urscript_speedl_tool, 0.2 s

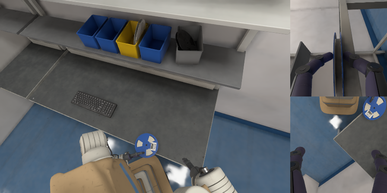R 113 613 -40, 0 100 0, -39 0 92, 126, tips 0 -74 146, 0 74 147. L -146 1099 98, 98 0 22, 0 100 0, 18, tips 0 16 146, 0 -18 146. Camera 1105, -10 88 46, 99 12 0

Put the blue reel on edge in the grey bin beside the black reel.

speedl(in_tool([0.000, 0.000, 0.000, 0.00, 0.00, 0.00]), a=5) # right
rq_move(0) # right
set_thumb([0.000, 0.000, 0.000]) # right
set_index([0.000, 0.000, 0.000]) # right
speedl(in_tool([0.000, 0.000, 0.000, 0.00, 0.00, 0.00]), a=5) # left
rq_move(235) # left
set_thumb([0.000, -0.015, 0.000]) # left
set_index([0.000, 0.010, 0.000]) # left
